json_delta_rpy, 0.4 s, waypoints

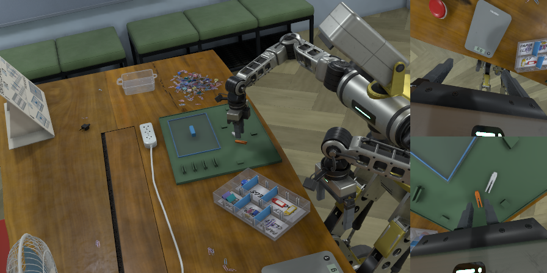R 338 -445 56, 0 0 -100, -71 -70 0, 25. L 397 282 280, 0 0 -100, 0 -100 0, 110. Base. Camera 979 1119 1238, -25 -78 -57, -92 37 -10

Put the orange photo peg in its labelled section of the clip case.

{"right": {"position": {"x": -1.0, "y": 2.8, "z": -33.9}, "rotation": {"roll": -0.4, "pitch": 0.6, "yaw": 0.5}}, "left": {"position": {"x": 0.2, "y": -0.2, "z": 0.0}}, "base": {"forward": -0.1, "left": 0.0, "turn_left": 0.0}}
